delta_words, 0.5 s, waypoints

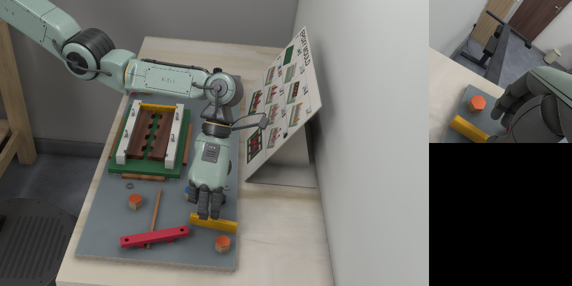R 48 800 748, 0 100 0, -23 0 -97, 24, tips 19 35 149, 31 78 150, 8 78 150, -13 48 79. Base. Camera 892, 4 64 77, 100 -7 0

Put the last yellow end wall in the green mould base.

R right 2 down 34 away 2 tipnear 1 tipright 1 close 2t500502500i500497500m500499500r500500499 B500500500
